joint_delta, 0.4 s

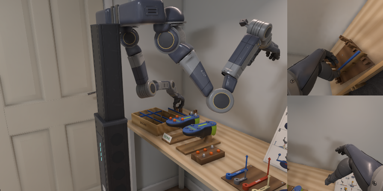R joints 50 44 -23 106 58 -90 18, 520 -266 514, 23 54 -81, 97 -7 23, 96, tips 15 -12 123, 21 106 124, 4 106 125, -13 107 122, -28 104 102. L joints -19 18 56 69 -11 -38 -38, 513 396 99, -2 34 -94, -100 -7 0, 22, tips 15 -28 124, 24 -65 125, 7 -65 125, -10 -40 66, -21 -39 60. Torso joints 763. Base. Camera -432 -1042 664, 41 87 -26, 90 -44 -4

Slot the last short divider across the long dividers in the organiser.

R500500500500500500499500 L511510515431497568484495t500496499i500502500m500502500r500500500l500500500 B500500500
